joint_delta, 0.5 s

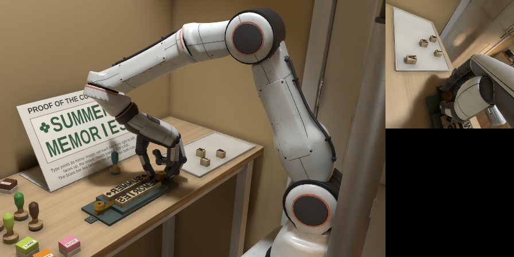R joints -15 21 98 -61 116 111, 503 17 34, -4 -5 -100, -64 -77 6, 23, tips 22 41 176, 34 85 179, 9 87 178, -14 57 93, -31 55 84. Torso joints 372. Base. Camera -209 731 571, 60 -71 -37, -75 -66 5

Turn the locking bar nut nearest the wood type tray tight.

R528532454521566543477t503533489i497485493m499482493r500500494l501502494 B500500500
